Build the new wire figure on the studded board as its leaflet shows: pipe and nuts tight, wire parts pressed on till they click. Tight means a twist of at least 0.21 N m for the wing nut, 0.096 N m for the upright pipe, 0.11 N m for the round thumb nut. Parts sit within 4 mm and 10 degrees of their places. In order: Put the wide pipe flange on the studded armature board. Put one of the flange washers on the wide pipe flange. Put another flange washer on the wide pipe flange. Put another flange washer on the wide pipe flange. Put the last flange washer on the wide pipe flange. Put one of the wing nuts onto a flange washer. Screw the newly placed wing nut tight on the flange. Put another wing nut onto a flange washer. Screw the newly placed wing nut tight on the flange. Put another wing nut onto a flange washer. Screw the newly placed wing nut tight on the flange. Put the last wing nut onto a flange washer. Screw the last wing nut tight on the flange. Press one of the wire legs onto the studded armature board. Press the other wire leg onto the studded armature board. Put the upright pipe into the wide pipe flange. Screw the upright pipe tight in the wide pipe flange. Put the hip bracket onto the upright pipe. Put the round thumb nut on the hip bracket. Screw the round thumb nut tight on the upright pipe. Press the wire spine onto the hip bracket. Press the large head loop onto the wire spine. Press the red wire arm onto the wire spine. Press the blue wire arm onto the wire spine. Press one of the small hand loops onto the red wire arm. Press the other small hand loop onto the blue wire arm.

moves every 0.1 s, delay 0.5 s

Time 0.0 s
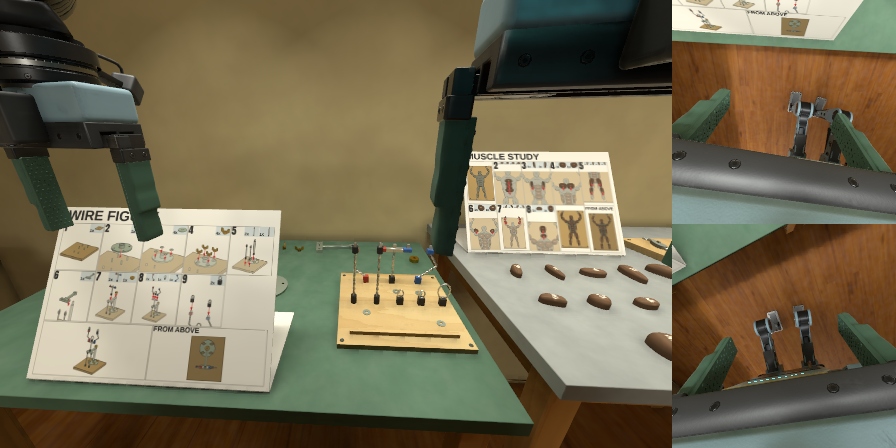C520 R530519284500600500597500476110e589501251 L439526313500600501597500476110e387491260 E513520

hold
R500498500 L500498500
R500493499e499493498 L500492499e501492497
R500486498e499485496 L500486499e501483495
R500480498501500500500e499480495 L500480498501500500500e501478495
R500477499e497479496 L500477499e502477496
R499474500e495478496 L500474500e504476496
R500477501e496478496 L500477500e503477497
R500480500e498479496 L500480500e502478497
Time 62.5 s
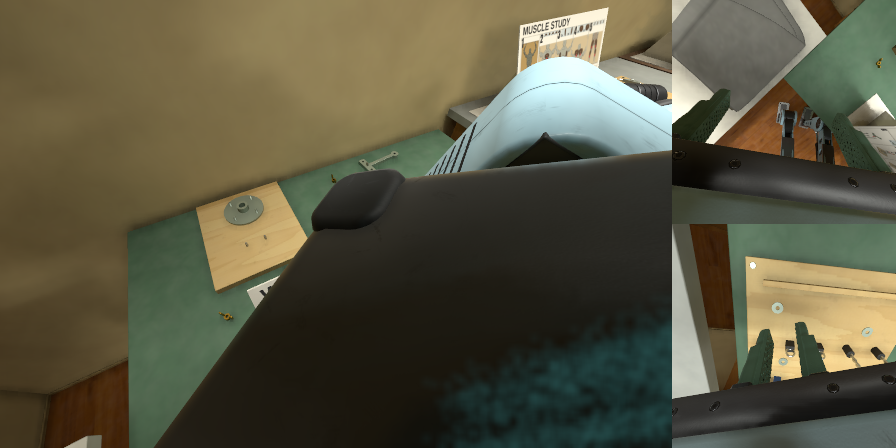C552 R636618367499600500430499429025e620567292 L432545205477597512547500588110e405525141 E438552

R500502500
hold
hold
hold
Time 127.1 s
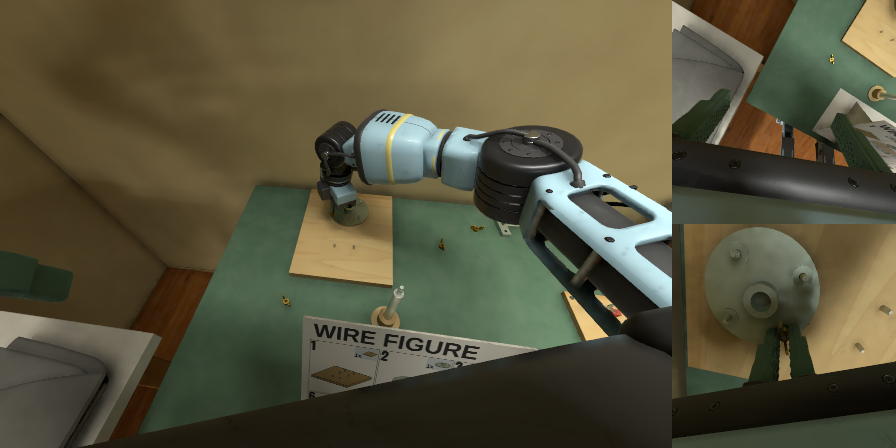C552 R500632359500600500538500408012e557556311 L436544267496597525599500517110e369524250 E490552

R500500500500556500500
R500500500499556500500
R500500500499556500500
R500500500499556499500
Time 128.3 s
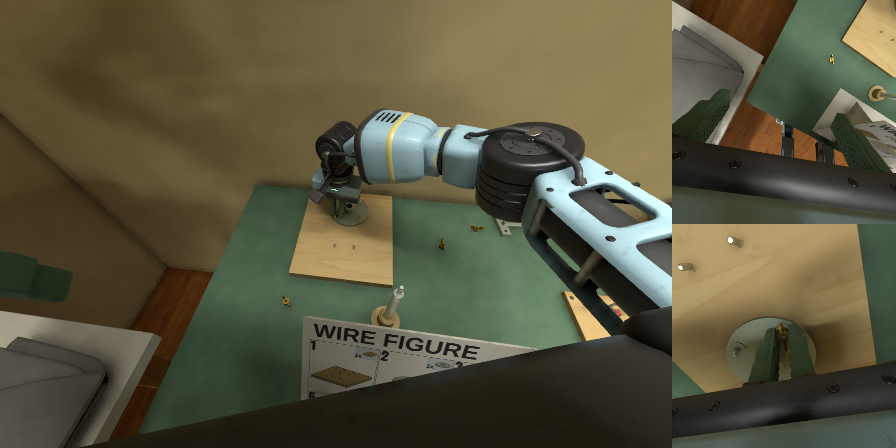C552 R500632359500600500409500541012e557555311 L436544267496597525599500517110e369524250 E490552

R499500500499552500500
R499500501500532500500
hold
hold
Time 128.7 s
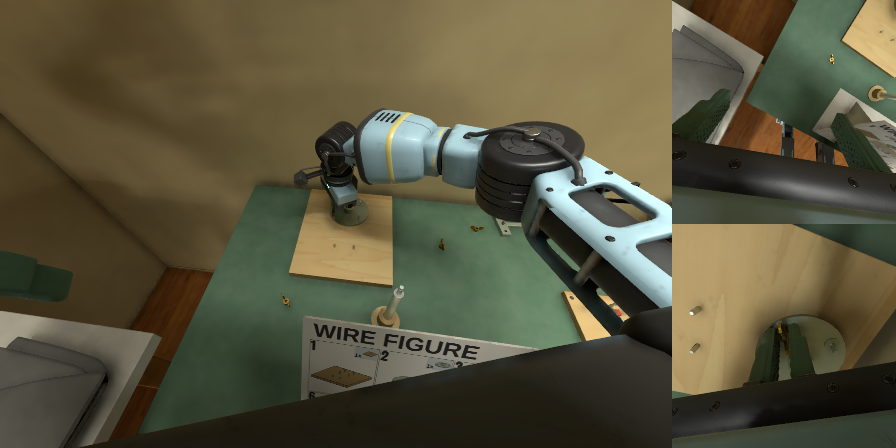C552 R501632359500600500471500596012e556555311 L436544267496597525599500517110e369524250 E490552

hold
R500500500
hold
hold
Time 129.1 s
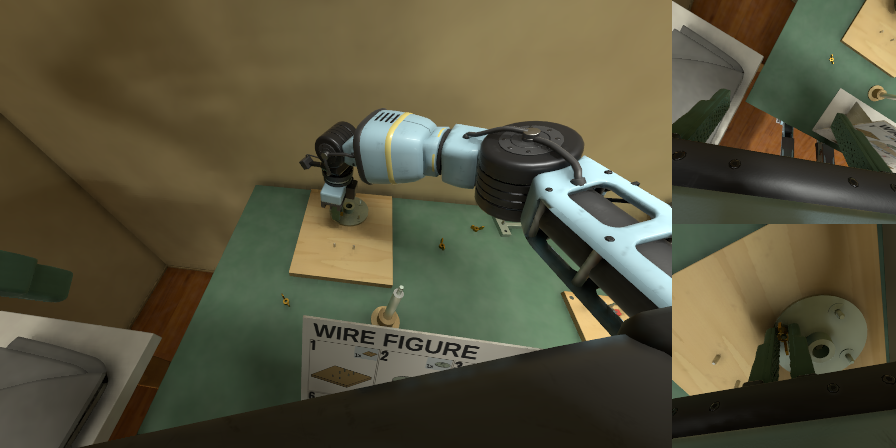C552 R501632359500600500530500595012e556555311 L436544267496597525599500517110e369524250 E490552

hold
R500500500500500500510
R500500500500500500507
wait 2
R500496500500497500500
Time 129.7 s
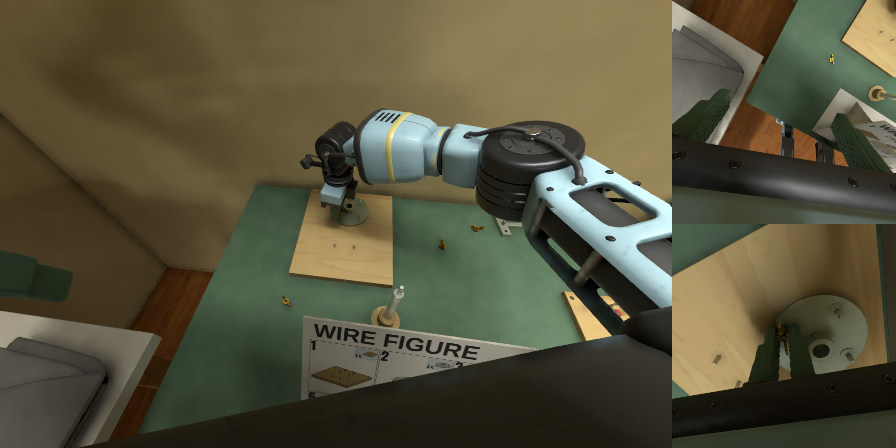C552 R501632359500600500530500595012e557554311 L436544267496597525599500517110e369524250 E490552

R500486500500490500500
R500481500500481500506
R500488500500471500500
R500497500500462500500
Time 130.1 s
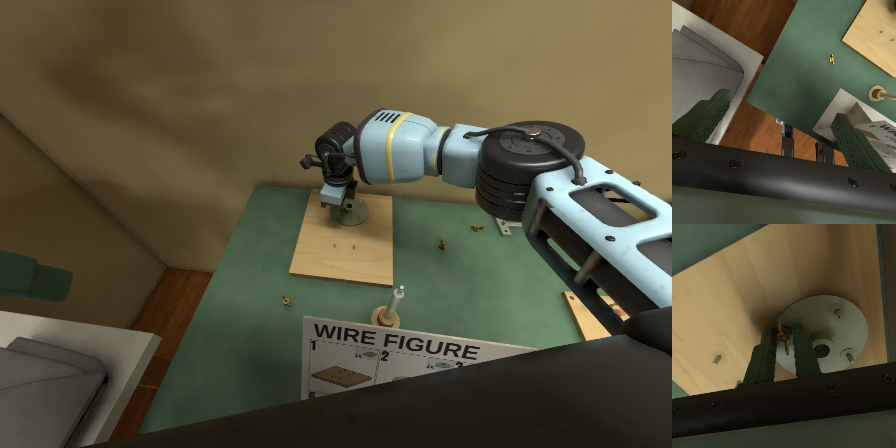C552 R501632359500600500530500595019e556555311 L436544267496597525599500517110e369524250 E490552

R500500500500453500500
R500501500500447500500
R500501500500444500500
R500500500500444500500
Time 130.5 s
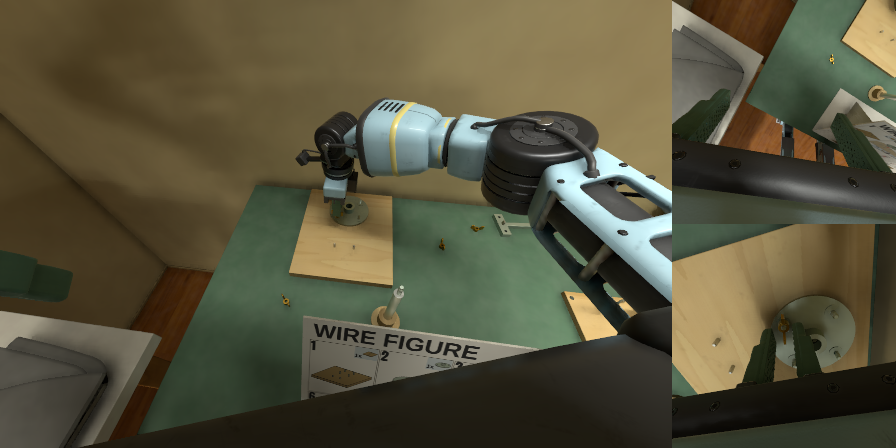C552 R500626359500600500509500600025e558552312 L436544267496597525599500517110e369524250 E490552

R500500500500444500500
R501500500500443500500
R501500500500444501500
R500500500500444501500
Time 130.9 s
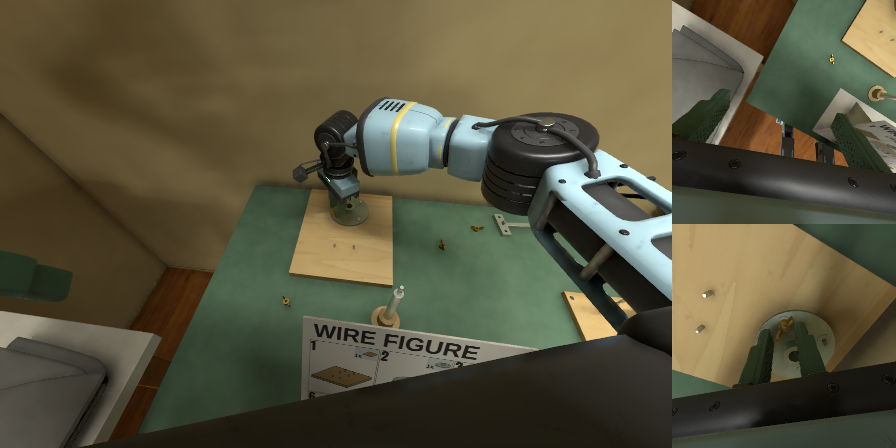C552 R500626359500600500440500580025e558552312 L436544267496597525599500517110e369524250 E490552

R499500501500444500500
R499500501501444500500
R500500500500443500500
R501500499500443500500e501497500
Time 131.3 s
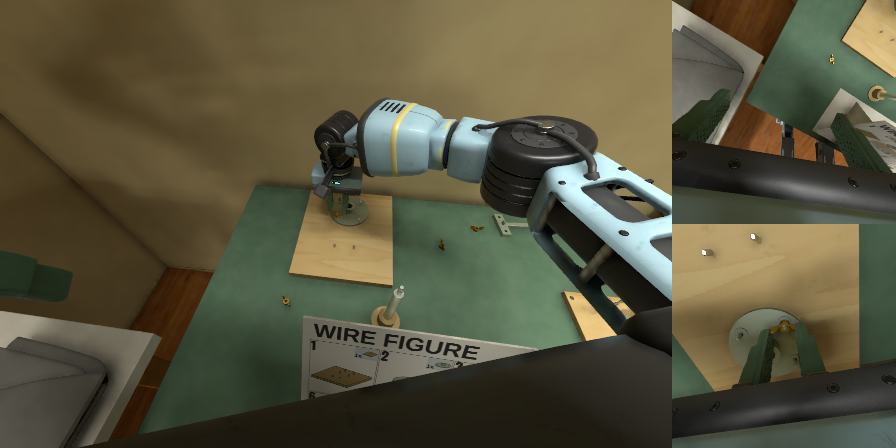C552 R501626359500600500400500506025e558553312 L436544267496597525599500517110e369524250 E490552

R500500499500444501500
R500500500500444501500
R500500501500444500500
R500500501501444500500
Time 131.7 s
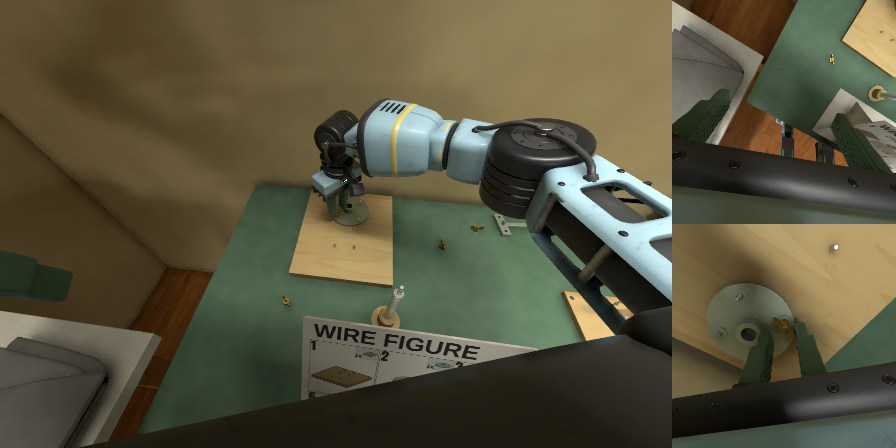C552 R501626359500600500430500429025e558554311 L436544267496597525599500517110e369524250 E490552

R500500500500444500500
R500500500500444500500
R500500500500443500500
R500500499500444500500
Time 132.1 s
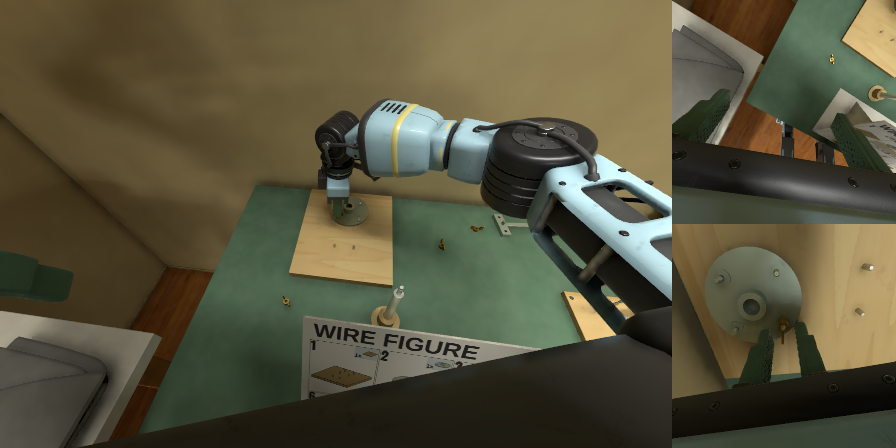C552 R501626359500600500509500400025e559553312 L436544267496597525599500517110e369524250 E490552

R500500500500444500500
R500500500500444500500
R500500500500443500500
R500501500500449500500
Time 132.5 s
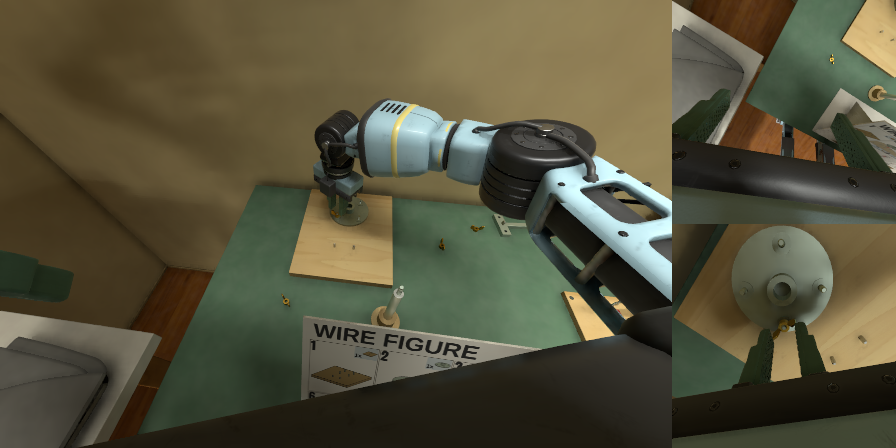C552 R500626359500600500581500442025e558554311 L436544267496597525599500517110e369524250 E490552

R500502500500466500500
R500504500500482500500
R500507500500492500500
R500508500500498500475
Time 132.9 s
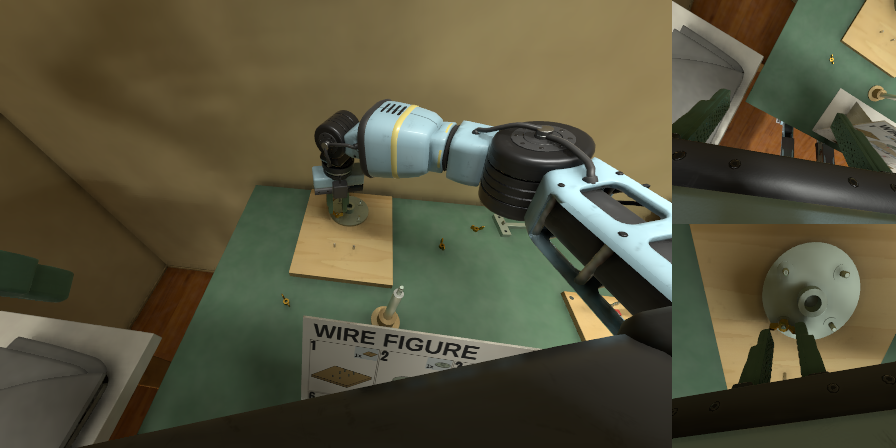C552 R500626359500600500597500524025e558554311 L436544267496597525599500517110e369524250 E490552

R500505500
hold
hold
hold
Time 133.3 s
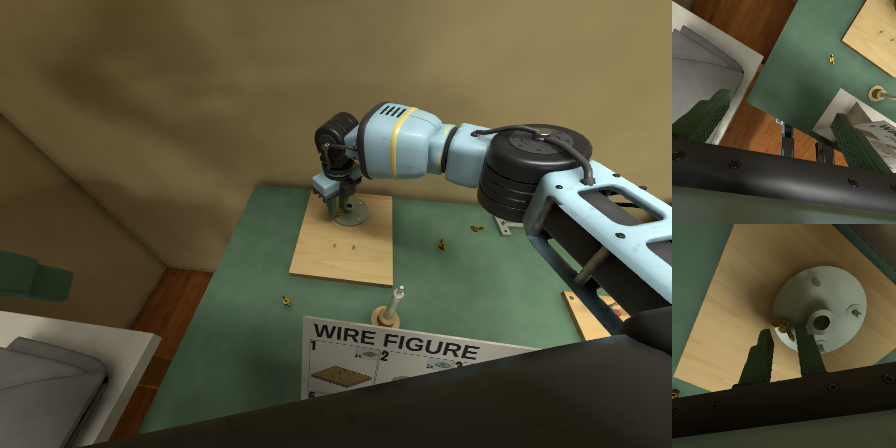C552 R501628359500600500577500564025e558555311 L436544267496597525599500517110e369524250 E490552

hold
R500501500500509500500
R500501500500529500500e499497501
R500501500500546500500
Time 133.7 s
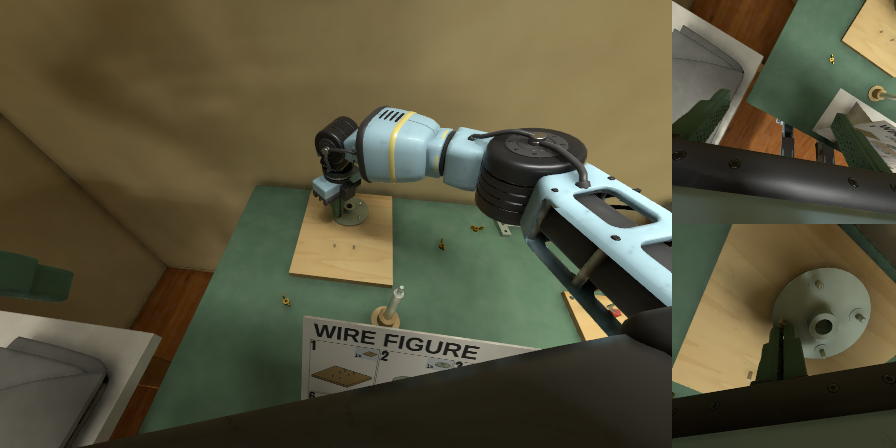C552 R501629359500600500576500565002e558556311 L436544267496597525599500517110e369524250 E490552

R500501500500553500500
R500501500500554500500
R500501500500554500500
R501501500500553500500
R501501500500553500500
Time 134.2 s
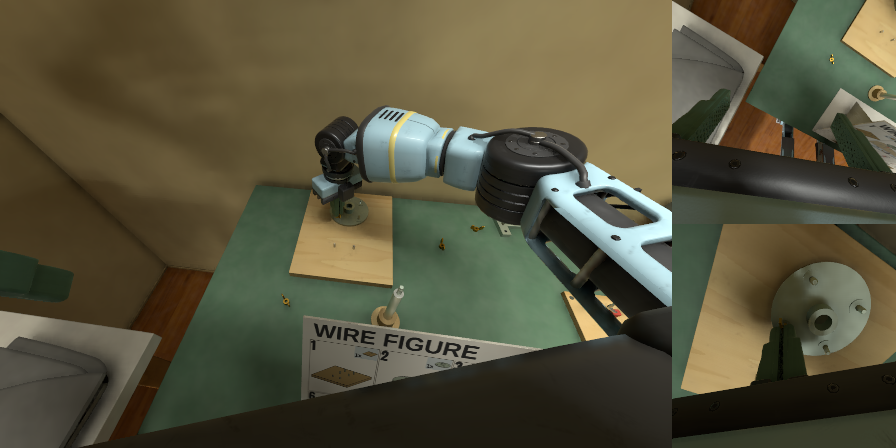C552 R500629359500600500588500548002e558556311 L436544267496597525599500517110e369524250 E490552

R501501500499554500500
R501501500499554500500
R501501500500554500500
R501501500500554500500e499497501
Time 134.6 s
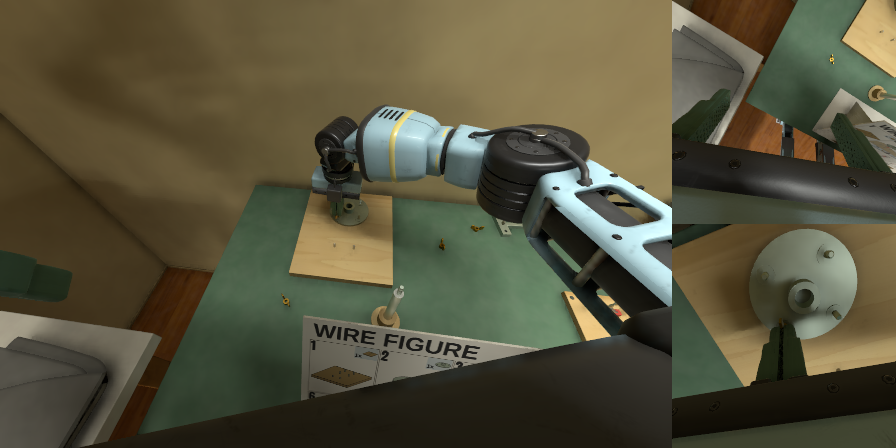C552 R500629359500600500595500469002e558555311 L436543267496597525599500517110e369524250 E490552

R501501500499553500500
R501501500499553500500
R501501500500553500500
R501501500500554500500
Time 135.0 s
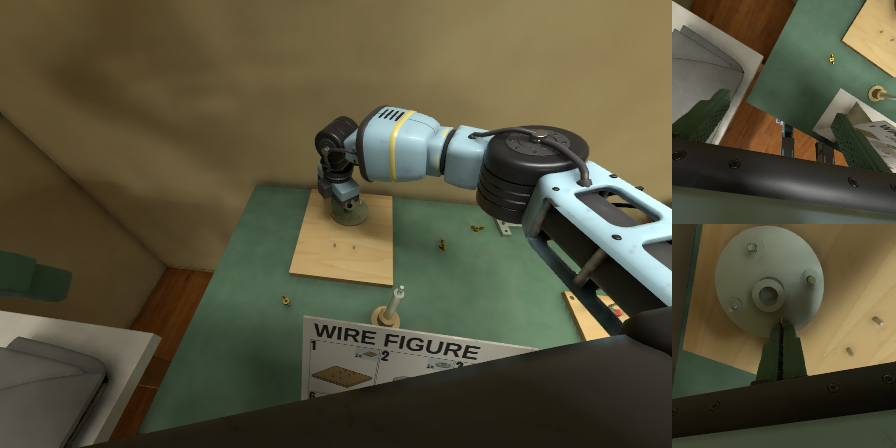C552 R500629359500600500543500410002e558556311 L436543267496597525599500517110e369524250 E490552

R501501500500554500500
R501501500499554500500
R501501499499553500500
R501501499499553499500
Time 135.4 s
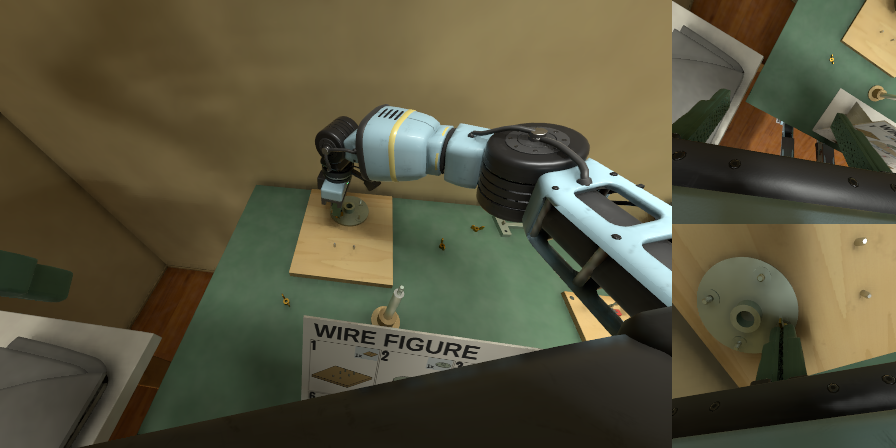C552 R500629359500600500463500407002e558555311 L436544267496597525599500517110e369524250 E490552

R501501499499554499500
R500501499499554500500
R500501499499554500500e499497500
R500501499499553500500
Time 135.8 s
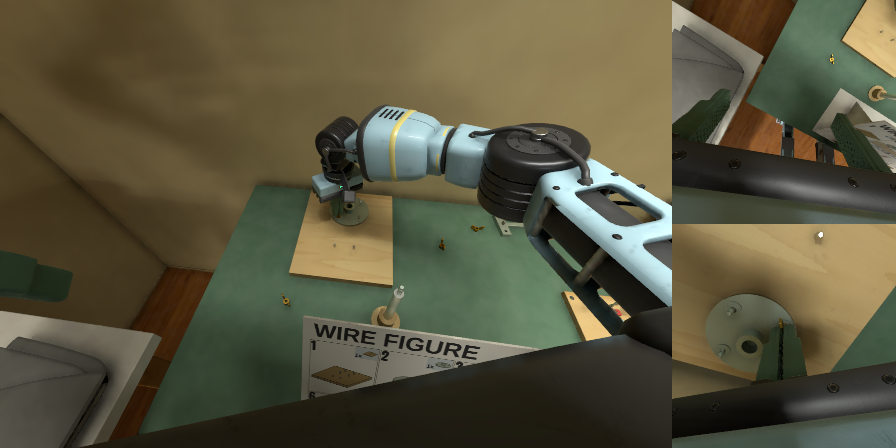C552 R500629359499600500407499464002e558555311 L436544267496597525599500517110e369524250 E490552

R500501499499553500500
R500501500499554500500
R500501500499554500500
R500501500499553500500
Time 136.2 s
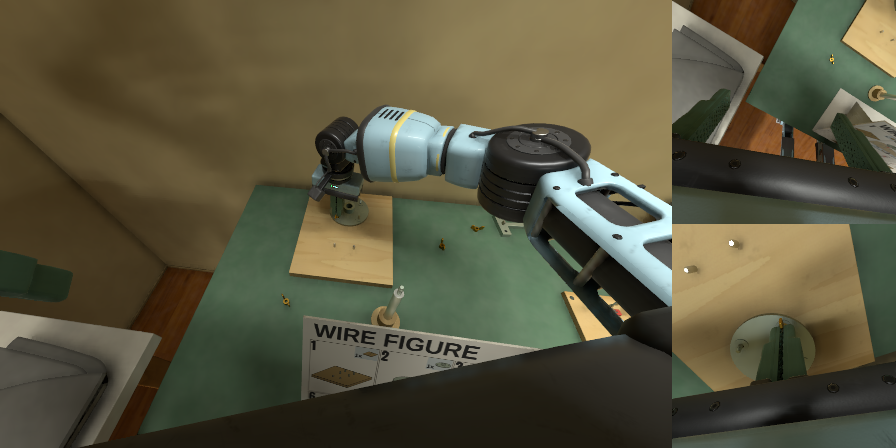C552 R501629359500600501410500543002e558555311 L436544267496597525599500517110e369524250 E490552

R500501500500545500500
R500501500500524500500
hold
hold
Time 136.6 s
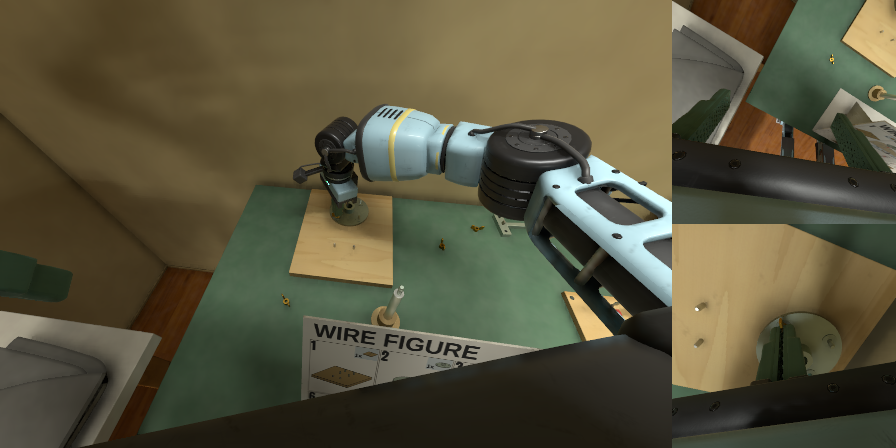C552 R501629359500600500470500595002e557554311 L436543267496597525599500517110e369524250 E490552

R500501500500500500517
hold
hold
hold
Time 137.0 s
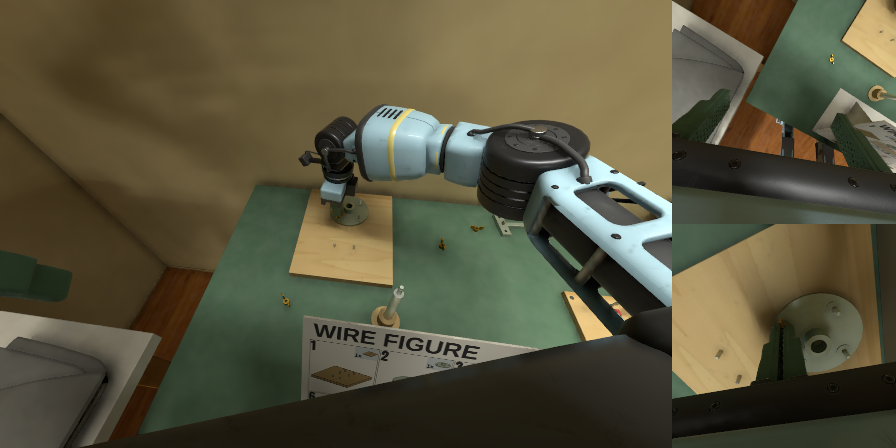C552 R501629359500600500530500595002e557554311 L436543267496597525599500517110e369524250 E490552

R500499500500498501506
R500495500500480501500
R500489500500458500500
R500490500500447500500
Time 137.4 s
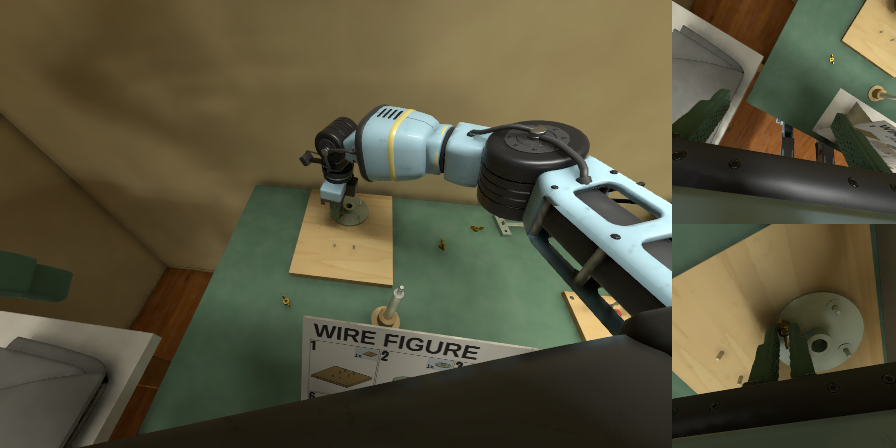C552 R501630359500600500531500595019e557554311 L436543267496597525599500517110e369524250 E490552

R500496500500444500500
R500500500501444500500
R500500500501444500500
R500500501500444500500
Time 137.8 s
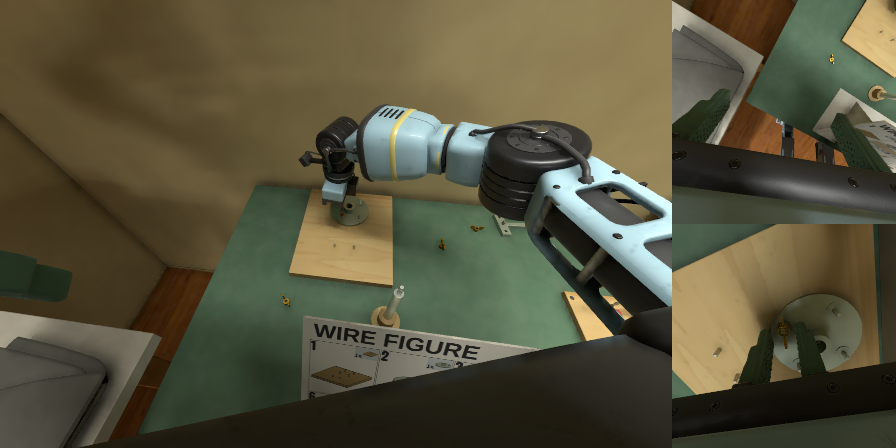C552 R501629359500600500518500598025e558554311 L436543267496597525599500517110e369524250 E490552

R500500500500443500500
R500501500500444500500e499497500
R500501500500444500500
R500499500500444501500
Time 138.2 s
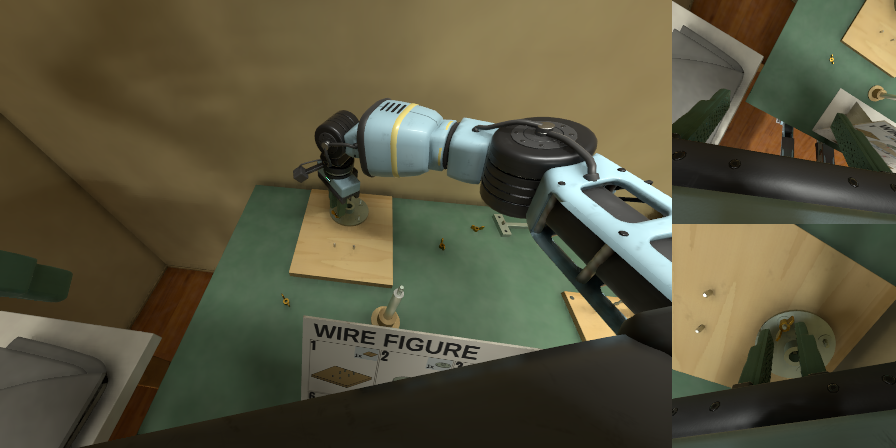C552 R501626359500600500439500580025e558553311 L436543267496597525599500517110e369524249 E490552

R500500500500444501500
R500500501500444500500
R500500500500443500500
R500500500500443500500
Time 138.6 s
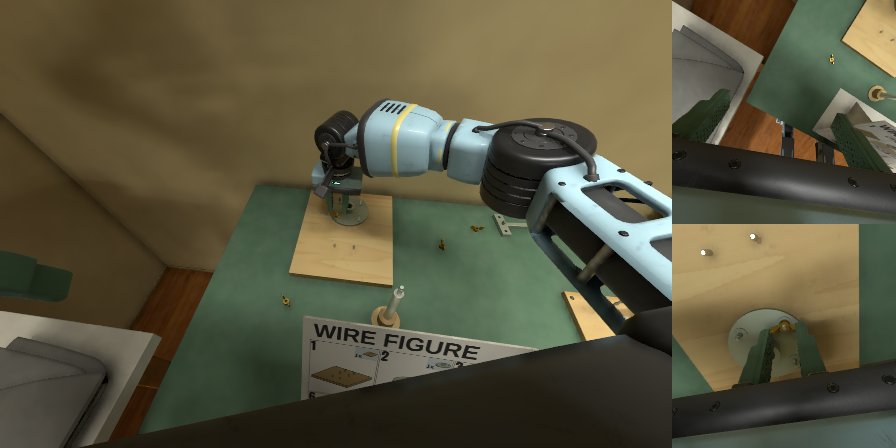C552 R501627359500600500400500495025e558553312 L436544267496597525599500517110e369524250 E490552

R500500500501444500500
R500500499500444501500
R500500500500444500500
R500501500500444500500
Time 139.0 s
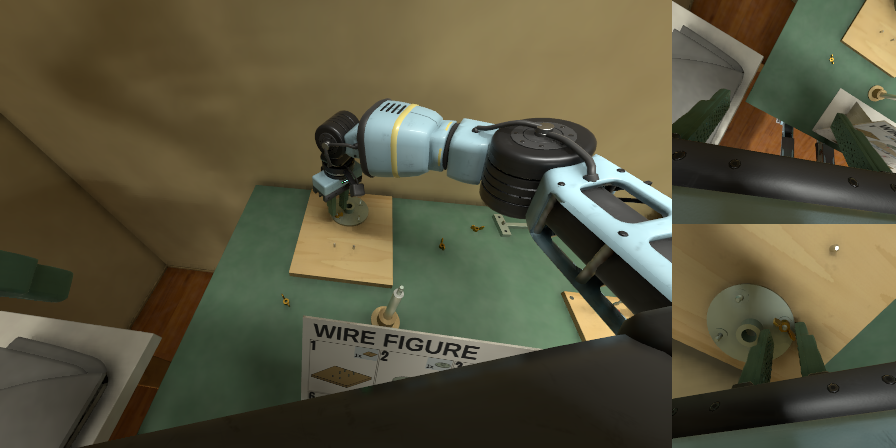C552 R501627359500600500430500429025e558554311 L436544267496597525599500517110e369524250 E490552

R500500500500444500500
R501500500500444500500
R500500500500444500500
R500500500500444500500
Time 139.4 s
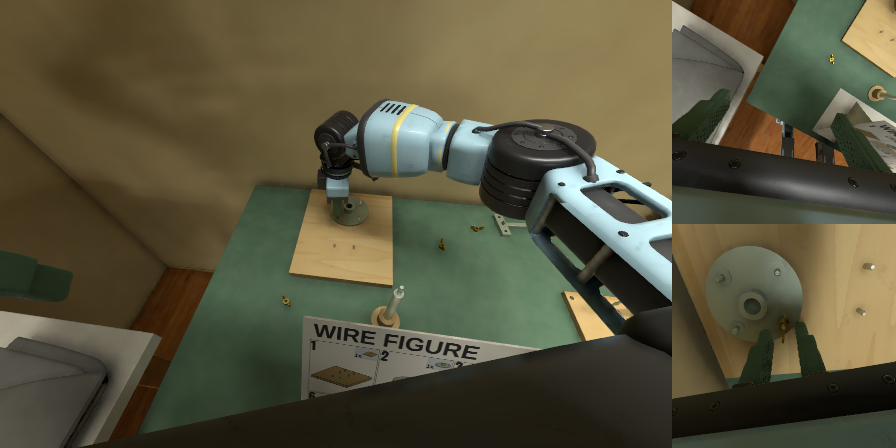C552 R501626359500600500520500402025e558554311 L436544267496597525599500517110e369524250 E490552

R500500500500443500500
R500500500500443500500e500497500
R500500500500445500500
R500501500500458500500
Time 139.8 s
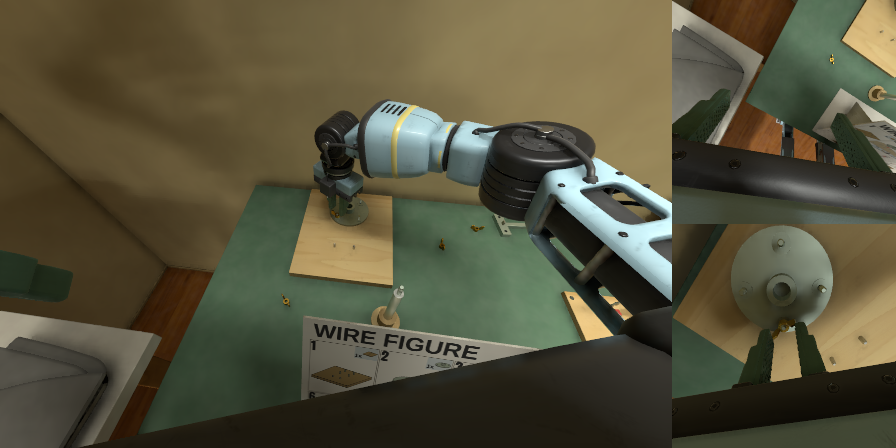C552 R501626359500600500582500442025e559554311 L436544267496597525599500517110e369524250 E490552

R500503500500474500500
R500505500500487500500
R500508500500496500475
R500506500
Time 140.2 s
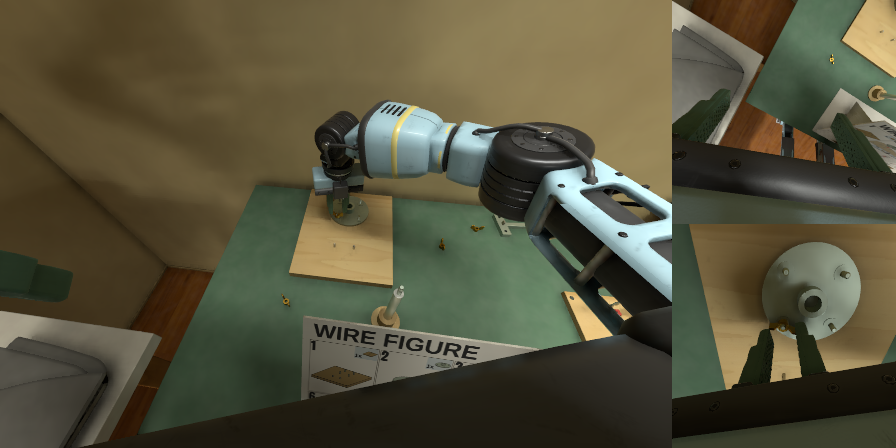C552 R501627359500600500597500524025e559554311 L436544267496597525599500517110e369524250 E490552

hold
hold
R500501501500502500500
R500501501500519500500
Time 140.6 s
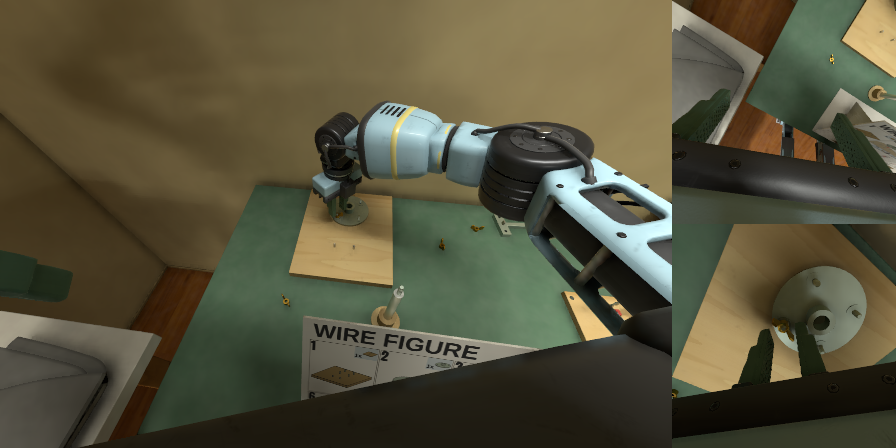C552 R501628359500600500577500564025e558555311 L436544267496597525599500517110e369524250 E490552

R500501501500540500500
R500501501500551500500
R500501501500553500500
R500501501500554500500
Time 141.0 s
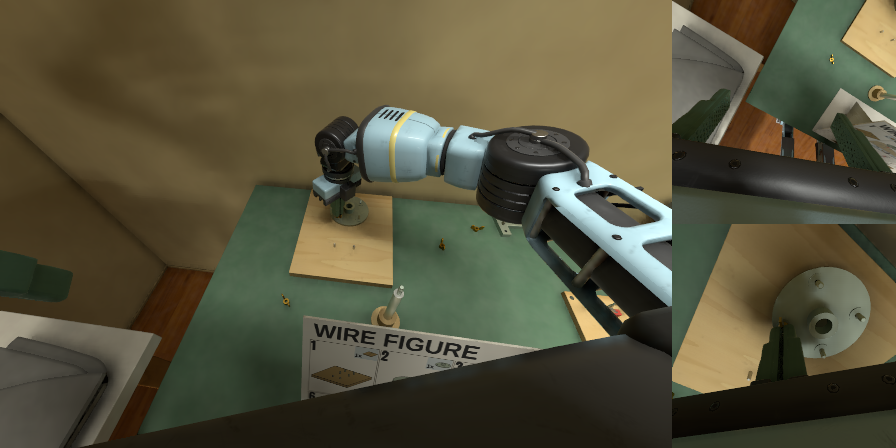C552 R501629359500600500576500565002e558556311 L436544267496597525599500517110e369524250 E490552

R501501501500554500500
R501501501500554500500
R501501501500554500500e500497500
R501501501500554500500
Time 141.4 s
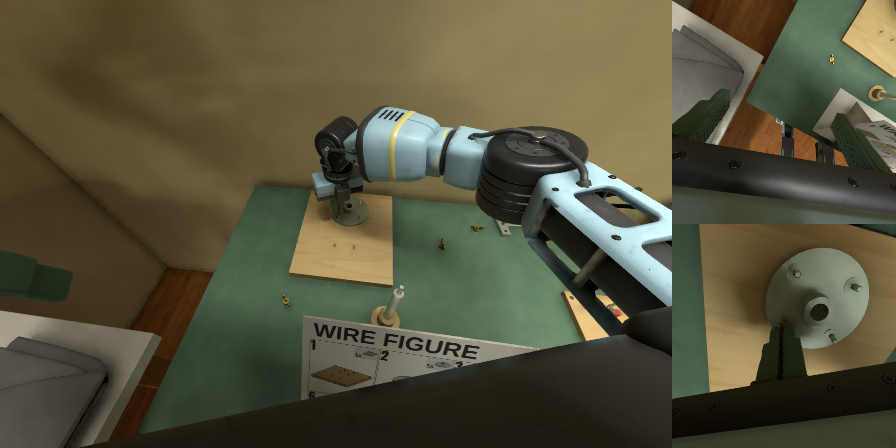C552 R500629359500600500598500520002e558556311 L436544267496597525599500517110e369524250 E490552

R501501501500554500500
R501501500500555500500
R501501500499554500500
R501501500499554500500
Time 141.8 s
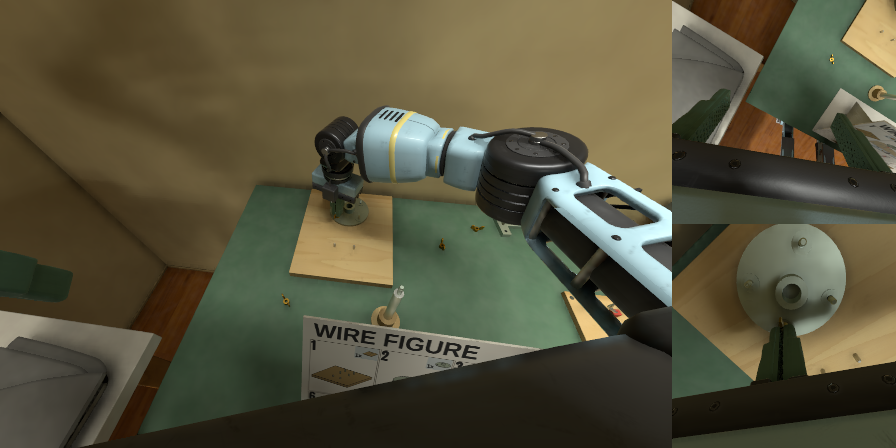C552 R500629359500600500582500443002e558556311 L436544267496597525599500517110e369524250 E490552

R501501500500554500500
R501501500500554500500
R501501500500553500500
R501501499499553500500
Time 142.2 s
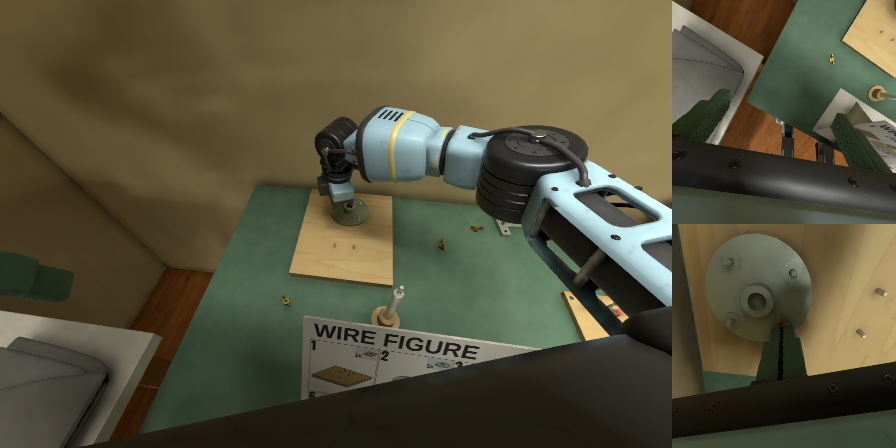C552 R500630359500600500514500401002e558556311 L436544267496597525599500517110e369524250 E490552

R501501499499553500500e499497501
R501501499499554499500
R501501499499554499500
R501501499499553500500
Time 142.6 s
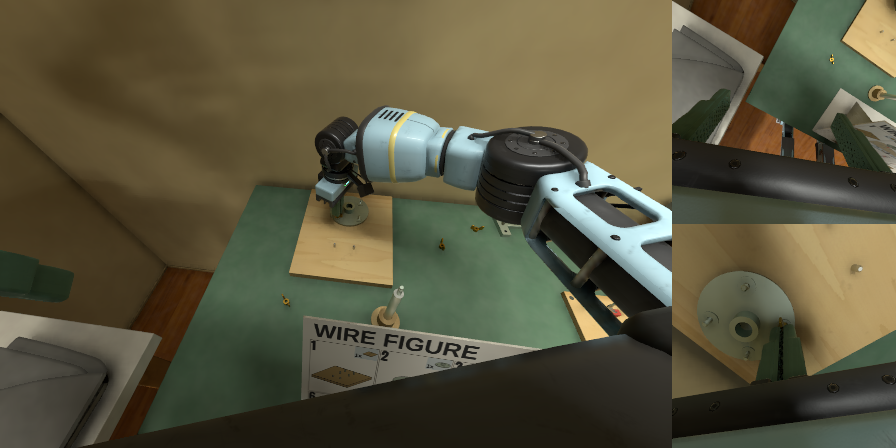C552 R500630359500600500437500423002e558556311 L436544267496597525599500517110e369524250 E490552

R500501499499553500500
R500501499499554500500
R500501499499554500500
R500501499499553500500
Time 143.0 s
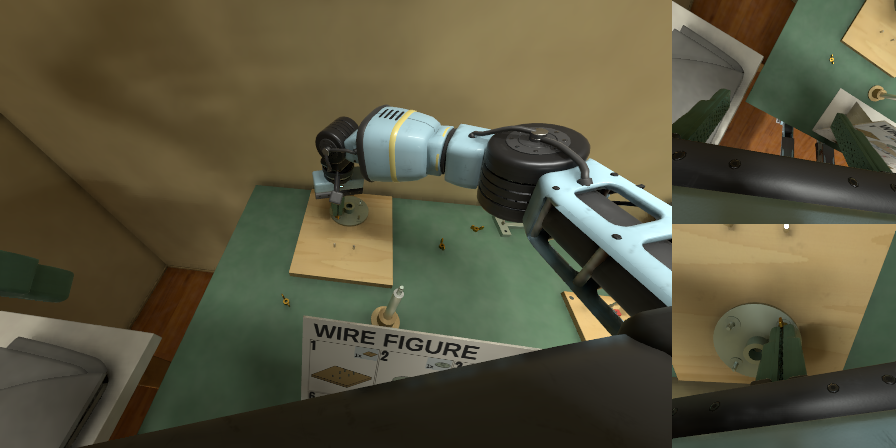C552 R500630359500600500400500493002e558555311 L436544267496597525599500517110e369524250 E490552

R500501499499553500500
R500501499499554500500
R500501500499552500500
R500501500500535500500
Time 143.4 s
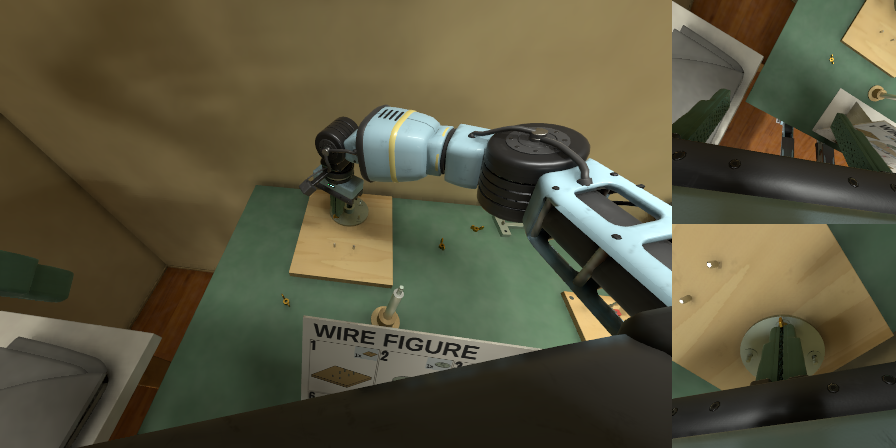C552 R501630359500600501427500568002e558555311 L436544267496597525599500517110e369524250 E490552

R500501500500514500500
hold
hold
R500501500500499500517
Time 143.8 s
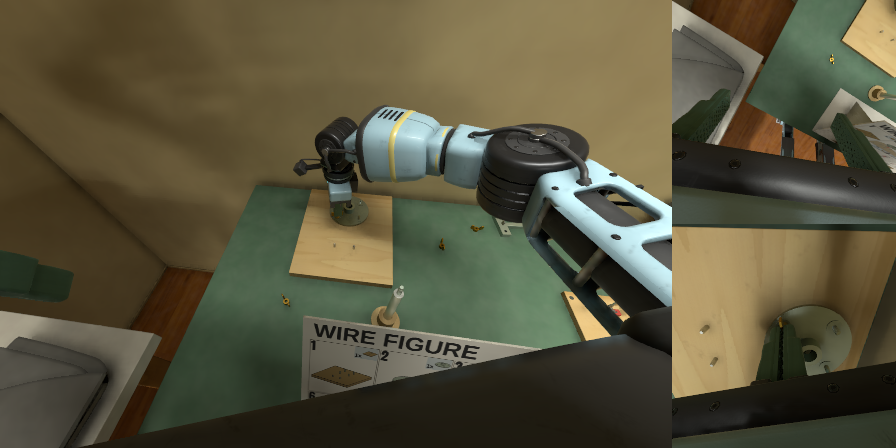C552 R501630359500600500499500600002e558555311 L436544267496597525599500517110e369524250 E490552

hold
hold
hold
R499497500500491501506
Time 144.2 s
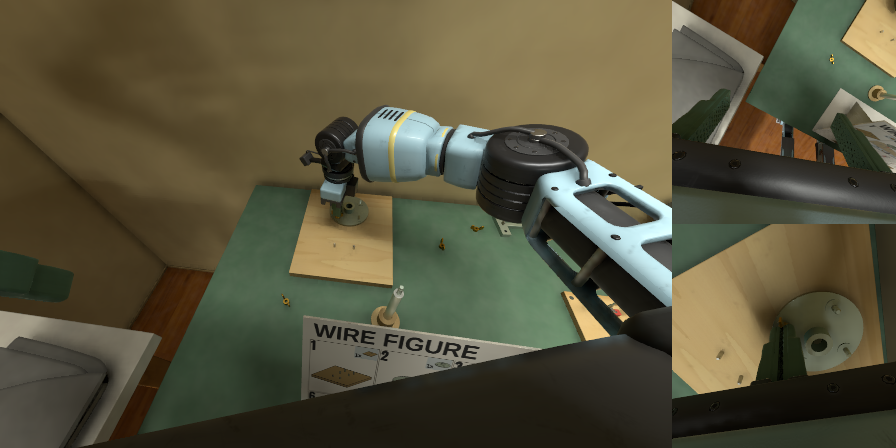C552 R501630359500600500531500595002e558555311 L436544267496597525599500517110e369524250 E490552

R499492500500469501500
R500490501500451500500
R500494500500445500500
R500499500500444500500e500496500
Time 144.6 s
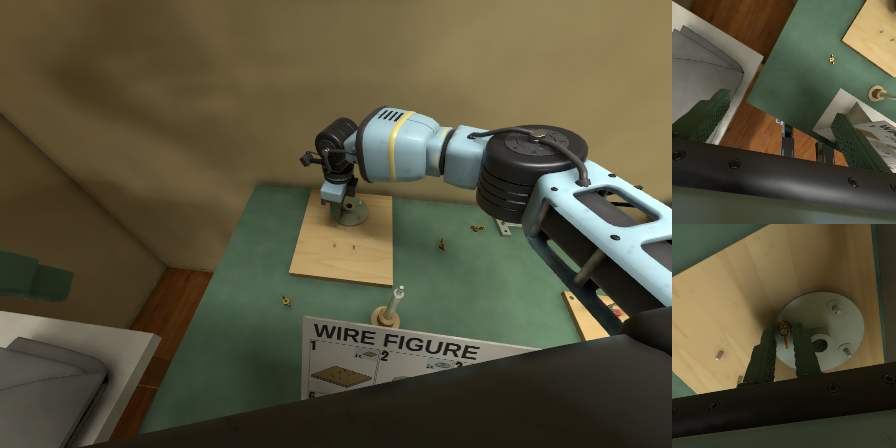C552 R501630359500600500531500595019e558555311 L436544267496597525599500517110e369524249 E490552

R500500500501444500500
R500500500501444500500
R500500500500443500500
R500500500500443500500
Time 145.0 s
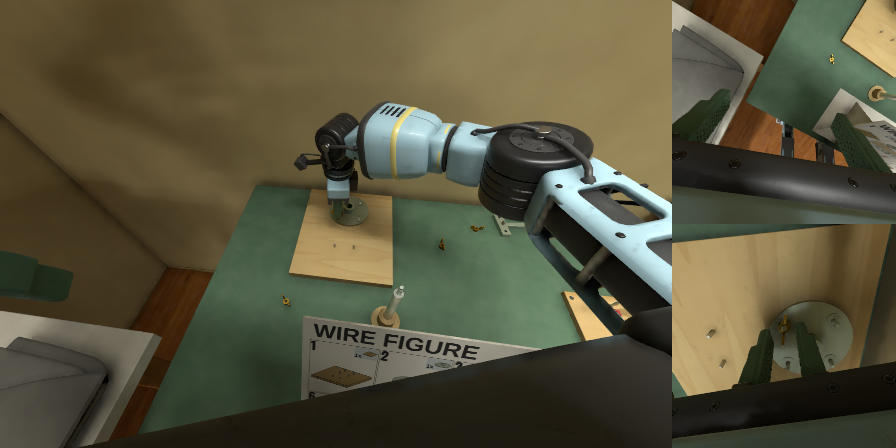C552 R501627359500600500489500599025e558554311 L436544267496597525599500517110e369524250 E490552

R500500500500444501500
R500500500500444501500
R500500500500443500500
R500500500500444500500
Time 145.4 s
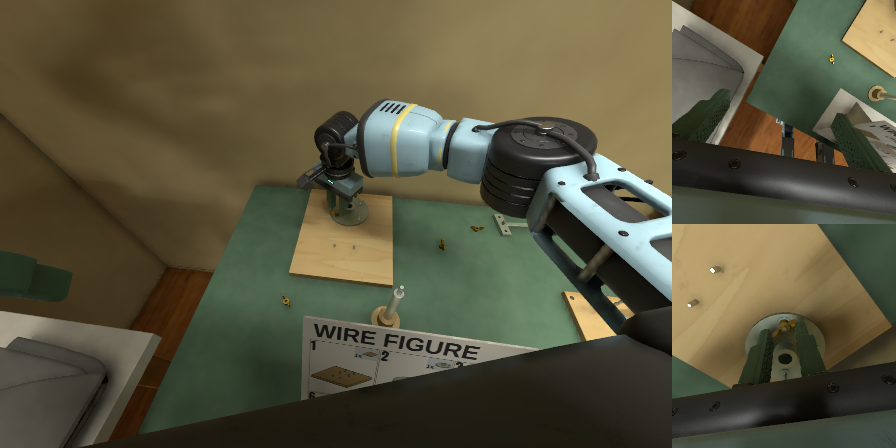C552 R501627359500600500418500557025e558553312 L436543267496597525599500517110e369524250 E490552

R500501500500444500500
R501501500501444500500
R500500500500444500500
R500499501500444500500
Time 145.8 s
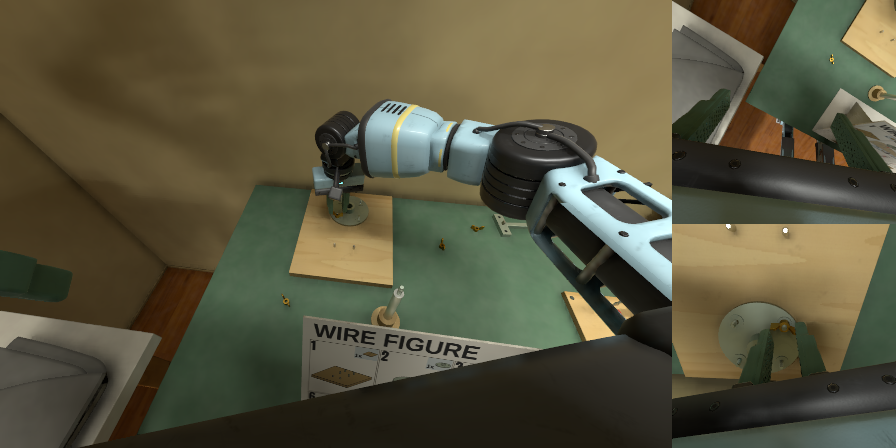C552 R501627359500600500403500474025e559554311 L436543267496597525599500517110e369524250 E490552

R499500500500444501500
R500500500500443501500
R501500500500443500500
R500500500500444500500e499496500
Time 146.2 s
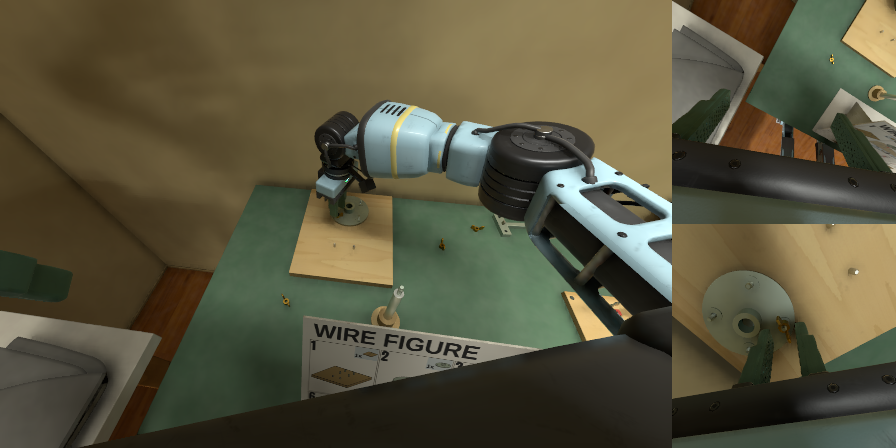C552 R501627359500600500457500410025e559554311 L436543267496597525599500517110e369524249 E490552

R500500500500444500500
R500500500501444500500
R500501500500444500500
R500500500500443500500
